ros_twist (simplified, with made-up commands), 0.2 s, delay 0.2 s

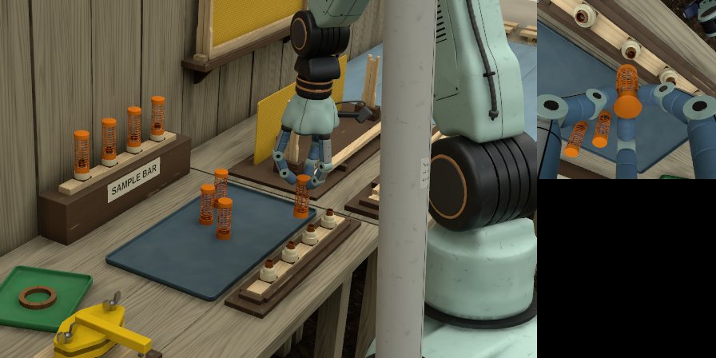R 372 -88 146, 1 0 -100, -44 90 0, 21, tips 0 -18 146, 16 10 147, -17 10 146. Base. Camera -594 898 776, 66 -62 -42, -66 -75 7

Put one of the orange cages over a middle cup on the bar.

twist: {linear: {x: -0.001, y: 0.000, z: -0.002}, angular: {x: 0.00, y: 0.00, z: 0.00}}
gripper: {position: 0.007}
thumb: {thumb_x: 0.000, thumb_y: 0.000, thumb_z: 0.000}
index: {index_x: 0.000, index_y: 0.000, index_z: 0.000}
middle: {middle_x: 0.000, middle_y: 0.000, middle_z: 0.000}
cmd_vel: {linear: {x: 0.000, y: 0.000}, angular: {z: 0.00}}
